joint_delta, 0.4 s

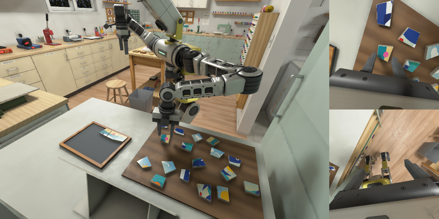R joints 136 49 -98 121 -51 98 -107, 298 -167 296, 0 0 -100, 0 -100 0, 110. L joints 70 98 -81 128 -94 80 -98, 285 396 53, 0 0 -100, -79 61 0, 43. Torso joints 401. Base. Camera 533 826 510, -40 -73 -55, -89 46 4

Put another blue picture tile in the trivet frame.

L477488479488474464509506 B500500500
